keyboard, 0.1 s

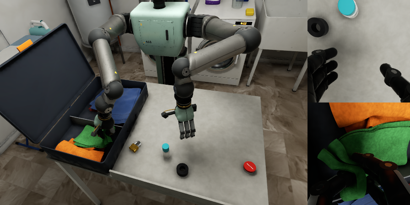R -327 758 579, -29 95 9, -90 -30 30, 4, tips 0 -10 144, 23 -2 145, 0 12 148, -23 -1 145. L 63 710 541, 0 100 -4, -18 4 98, 71, tips 0 45 145, 23 -43 147, 0 -43 147, -23 -44 147. Base. Camera 853, -7 70 71, 99 10 0

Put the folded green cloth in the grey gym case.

R> a5 r4 w3 x4
